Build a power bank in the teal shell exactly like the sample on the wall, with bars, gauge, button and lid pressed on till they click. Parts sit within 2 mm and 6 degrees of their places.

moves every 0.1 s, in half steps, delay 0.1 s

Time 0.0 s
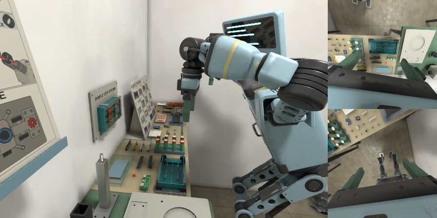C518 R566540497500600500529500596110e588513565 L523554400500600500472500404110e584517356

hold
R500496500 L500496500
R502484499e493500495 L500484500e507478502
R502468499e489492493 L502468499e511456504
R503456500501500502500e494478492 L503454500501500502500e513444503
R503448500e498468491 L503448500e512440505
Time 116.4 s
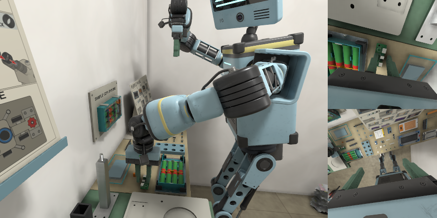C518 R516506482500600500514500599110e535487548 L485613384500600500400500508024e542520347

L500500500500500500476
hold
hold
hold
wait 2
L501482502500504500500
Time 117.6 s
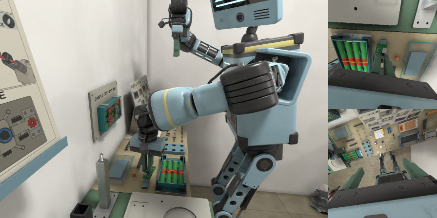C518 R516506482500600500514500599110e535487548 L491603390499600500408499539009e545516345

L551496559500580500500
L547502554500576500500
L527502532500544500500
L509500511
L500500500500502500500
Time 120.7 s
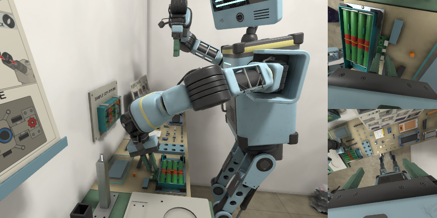C518 R516506482500600500514500599110e535487548 L493613401534594497406534508015e528522362

L500502500
L500500500500500500485
hold
hold
hold
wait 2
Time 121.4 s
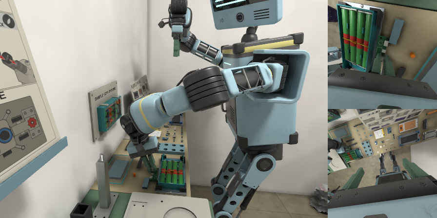C518 R516506482500600500514500599110e535487548 L493614401534594497406535507009e527523362

L500486500
L503470500500502500500
L508444504504514502500
L518428509505530503500
L527438514508548506500e518464478
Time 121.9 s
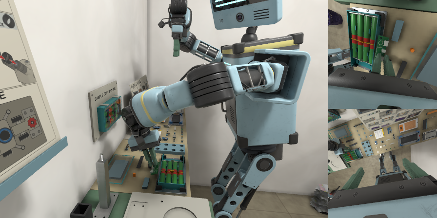C518 R516506482500600500514500599110e535487548 L494605401533594496407533515009e529520360

L537464519510564510500e519474479
L541486521513570510500e519488479
L540496524515572511500e516494484
L542508525515572511500
L540510527515570511500
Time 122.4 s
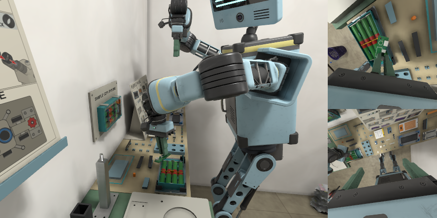C518 R516506482500600500514500599110e535487548 L504598407518598491432519571009e534514354

L540514527513570510500
L540516527515570511500
L539516525515568511500e511504491
L536518525513564510500
L525516518508546506500
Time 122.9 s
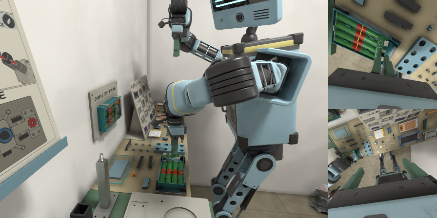C518 R516506482500600500514500599110e535487548 L515602415503600497490504599009e538516351

L515512509505524503500
L507508505504512502500
L504506502
L501502502500502500500
hold
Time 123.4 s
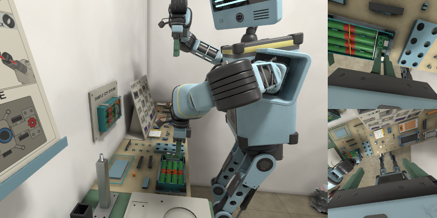C518 R516506482500600500514500599110e535487548 L518605417500600500509500600009e538518350

hold
hold
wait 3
L500508500
L500514500
L499518498500498500500
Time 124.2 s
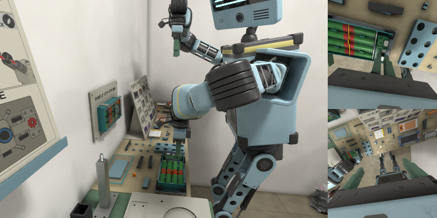C518 R516506482500600500514500599110e535487548 L518606417500600500509500600009e538518350

L497516500
L500514500
L500510500
hold
hold
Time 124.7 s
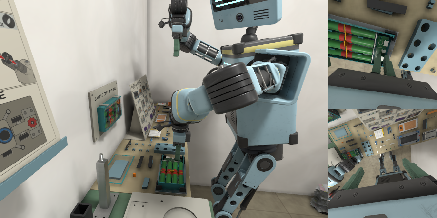C518 R516506482500600500514500599110e535487548 L518610417500600500508500600009e537520351

hold
L500502500
L500504500
hold
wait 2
L500500500500500500510
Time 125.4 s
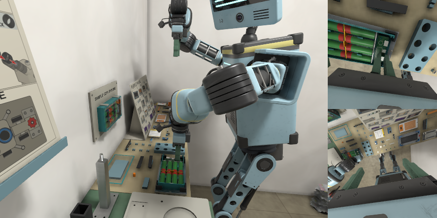C518 R516506482500600500514500599110e535487548 L518610417500600500508500600009e537520351

L500500500500500500507
hold
hold
hold
hold
L500486500
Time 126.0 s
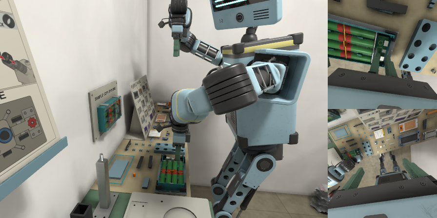C518 R516506482500600500514500599110e535487548 L518610417500600500508500600016e537520351

L498474501500498500540
L491476505500484500540
L479484509500466500540
L466490518500446500540
L456494526500430500540e470496530
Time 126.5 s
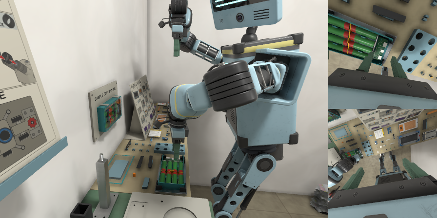C518 R516506482500600500514500599110e535487548 L514605419499600500490500599057e537518351

L452496527500424500533e468496534
L452498527500422500500
L453500528500422500500
L452500529503422500500
L450500528504422502500e479504528
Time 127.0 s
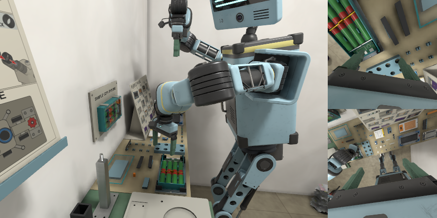C518 R516506482500600500514500599110e535487548 L501604426500600500426500567097e529519360

L450500528507422502500e482504525
L452500529509422505500e485506523
L452502529509424505500
L449500529514424507500
L450500528515426509500
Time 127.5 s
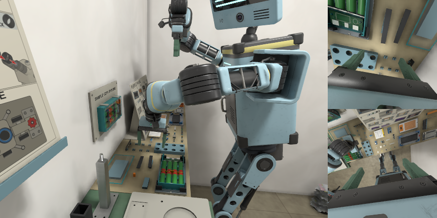C518 R516506482500600500514500599110e535487548 L487605434495600506400495498097e524521367

L450500528516426510500
L449500529517426512500e490508519
L449500526517428514500e490506519
L449498526517430514500e490512519
L451500525520428515500e489518522
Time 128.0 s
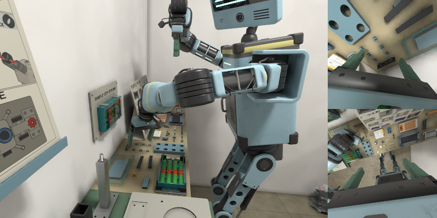C518 R516506482500600500514500599110e535487548 L473605441477597511426490433097e521524371

L451500525520428515500
L449500524518432516500
L455506521517436514500
L467508514513452510500
L481508508508472506500
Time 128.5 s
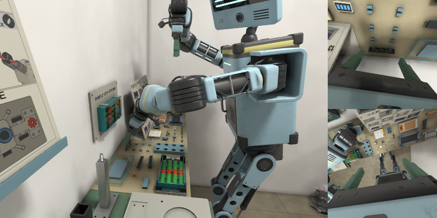C518 R516506482500600500514500599110e535487548 L460606447459591506482498402097e518530379

L491506505503488503500
L497504503501494502500
hold
L500500500
hold
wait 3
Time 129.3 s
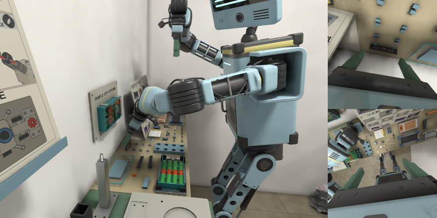C518 R516506482500600500514500599110e535487548 L458607448456590504491500400097e517533382

hold
L500508500
L500516500e498500504
L500518500
L499516498
hold
L500504500
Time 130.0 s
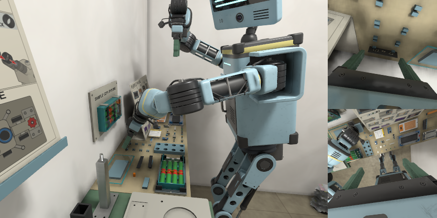C518 R516506482500600500514500599110e535487548 L458611448456590504491500400097e517534383

hold
L500500500500500500460
L500500500500500500460
L500500500500500500460
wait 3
L502500499500500500460
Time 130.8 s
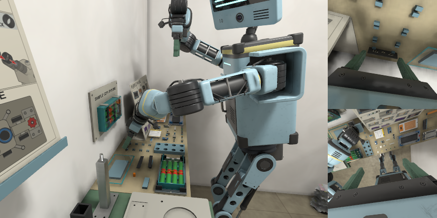C518 R516506482500600500514500599110e535487548 L458611448456590504491500400083e517534383

L502500499500500500490
L500500500500500500490
L500500500500500500490
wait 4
L500486500
L502472499500502500500
L515470493500512500500
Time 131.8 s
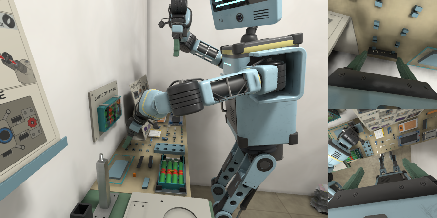C518 R516506482500600500514500599110e535487548 L458610448456590504491500400083e517534382

L534478485500526500500
L555484473500546500500
L573486463499564498500e544474415
L585486459499572498500e556470410
L592488458502574499500e561472414
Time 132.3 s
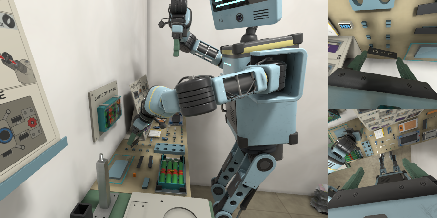C518 R516506482500600500514500599110e535487548 L470603442460590518459499409083e524528367

L591488456502576499500
L591492456499576498500
L588490456499572498500e561476445
L588492456499570498500e557482453
L582494458500568500500e555492460
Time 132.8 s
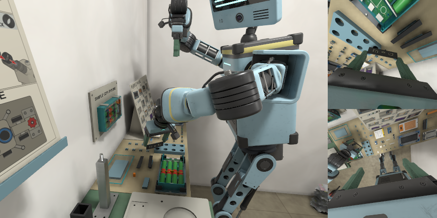C518 R516506482500600500514500599110e535487548 L495600431481590539410499457083e541522347

L579500461502564499500
L560500469502550499500
L538508479499532498500
L517506489499516498500
L506504495499506498500
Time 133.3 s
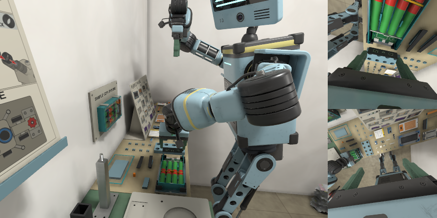C518 R516506482500600500514500599110e535487548 L513600422502590544400499506083e553521340

L503502497
hold
hold
hold
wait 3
L497504500
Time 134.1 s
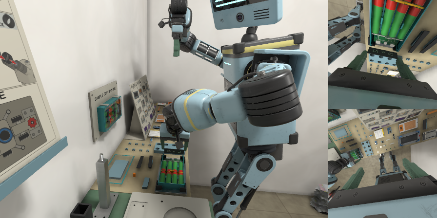C518 R516506482500600500514500599110e535487548 L514600421504590544400500509083e553521339

L494510499497498500500
L496510501
L498506501499500498500
hold
hold
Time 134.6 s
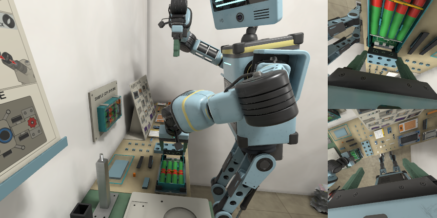C518 R516506482500600500514500599110e535487548 L513602421504590542400501508083e552522340

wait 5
L502498499
L502498499501500502500
hold
hold
hold
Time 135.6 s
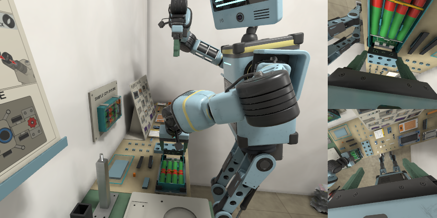C518 R516506482500600500514500599110e535487548 L513602421504590543400500509083e552522340

L500504500
L500508500
L500508500
hold
hold
hold
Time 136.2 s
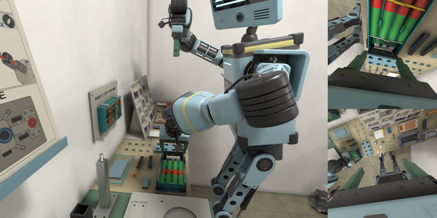C518 R516506482500600500514500599110e535487548 L513603421504590543400500509083e552522340

L500506500
L500512500
L500516500
L500514500
L500508500
hold
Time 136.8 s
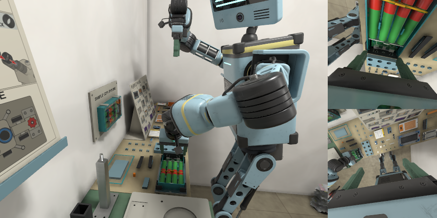C518 R516506482500600500514500599110e535487548 L513606421504590543400500509083e551523341

hold
L500500500500500500510
L500500500500500500509
hold
hold
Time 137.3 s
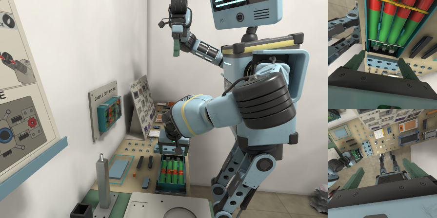C518 R516506482500600500514500599110e535487548 L513606421504590543400500509092e551523341

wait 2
L493490498497500500460
L485482494491498502460
L464478491481496502460
L443480487468494503462e448474535
L425484484460492502500
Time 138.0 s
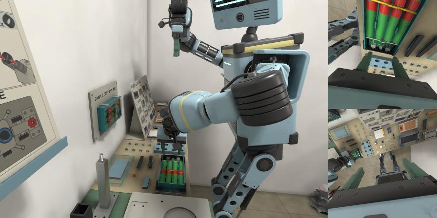C518 R516506482500600500514500599110e535487548 L509603419503593536400500507050e549522342

L418494482456492503500
L429518483461494503500
L447538486471494503500
L471542490483496501500
L489532496
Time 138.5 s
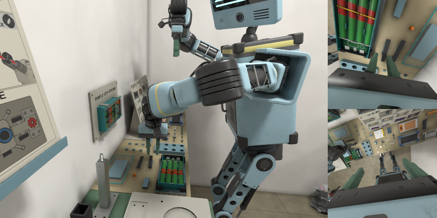C518 R516506483500600500514500599110e535487548 L491605415500600503400500500025e531518357

L497518500
hold
hold
hold
hold
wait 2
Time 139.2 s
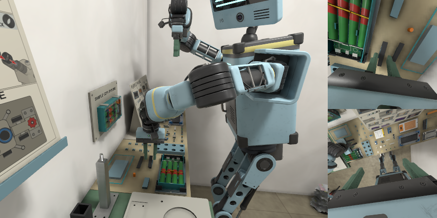C518 R516506482500600500514500599110e535487548 L489610415500600500400500500025e530520359

L501508502
L501516502e494500505
L501518502
L498516501
hold
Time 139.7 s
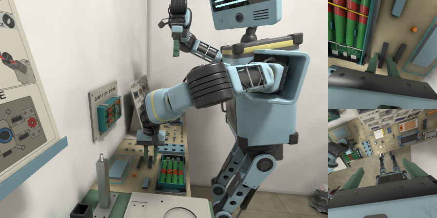C518 R516506482500600500515500599110e535487548 L489613415500600500400500500025e528521360

hold
hold
L501502502500500500475
hold
L500500500
hold
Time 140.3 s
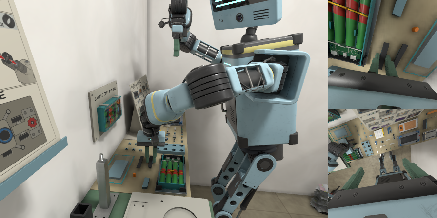C518 R516506482500600500514500599110e535487548 L490614415500600500400500500013e528521360

hold
hold
hold
hold
L495484497500496503500
L498468491500488503500
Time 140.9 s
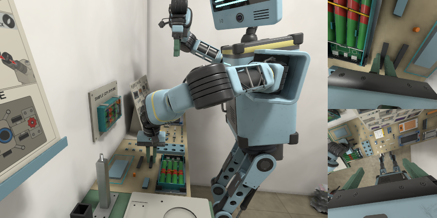C518 R516506482500600500514500599110e535487548 L490613415501600500400501500013e529520360

L514462476500468500500
L528462462502448499500
L535470451502434499500
L535480448500426500500e550490454
L536488447500424500500
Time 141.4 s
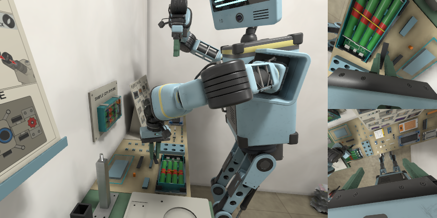C518 R516506482500600500514500599110e535487548 L496604406500600500410500457013e540517349

L536490447500424500500
L536496447500424497500
L536498447502424499500
L535504448500428500500
L532508453500436500500
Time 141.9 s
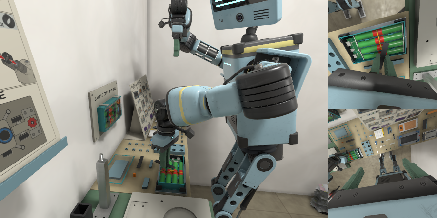C518 R516506482500600500514500599110e535487548 L505602393500600500455500411013e553519339

L521514469500456500500
L510516484500476500500
L504512492499488498500
L500506497
hold
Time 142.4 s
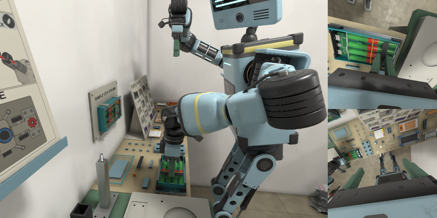C518 R516506482500600500514500599110e535487548 L510605385500600500491500400013e561521335

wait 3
L500500500
hold
hold
L501504502502498496500
L503508500502496490500
L502510499501496492500
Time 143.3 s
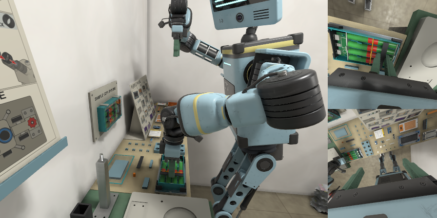C518 R516506482500600500514500599110e535487548 L510606385501600500491500400013e561521336

L500508500e493496504
Le493494504
L497500500498500501500
L498504501498500504500
L498502501501500507500
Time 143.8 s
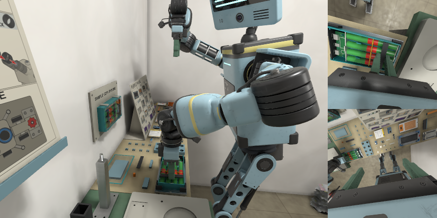C518 R516506482500600500515500599110e535487548 L510608385504600500493500400013e559520337

L500504500
L500504500500500503500
L500504500
hold
hold
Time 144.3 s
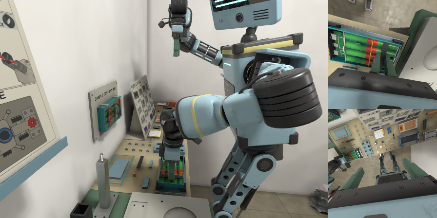C518 R516506482500600500514500599110e535487548 L510608385501600500493500400013e559520336

L500506500
L500512500
L500516500
L500520500
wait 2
L500508500
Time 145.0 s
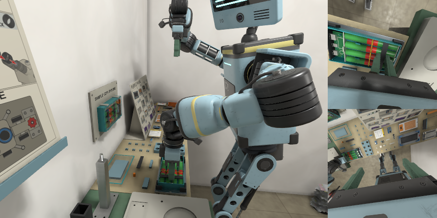C518 R516506483500600500514500599110e535487548 L510609385501600500493500400013e559520336

L500498500
L500496500
hold
hold
hold
